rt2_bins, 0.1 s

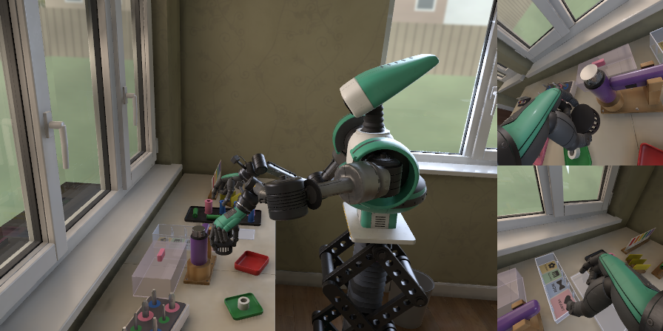R 544 -148 947, 37 35 -86, 69 -73 0, 42, tips 15 8 124, 15 85 125, 6 44 74, -10 40 66, -21 39 59. L 471 119 904, -1 0 -100, -85 -53 1, 34, tips 14 -14 124, 15 -80 125, 6 -45 63, -10 -43 56, -22 -42 51. Base. Camera 274 1236 1563, 11 -94 -32, -99 -13 4

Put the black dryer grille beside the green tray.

0 129 145 133 128 128 136 145 128 128 128 128 128 128 128 128 128 128 128 128 128 128 128 126 129 119 129 128 114 205 128 128 128 128 128 128 128 128 128 128 128 128 128 128 128 128 128 128
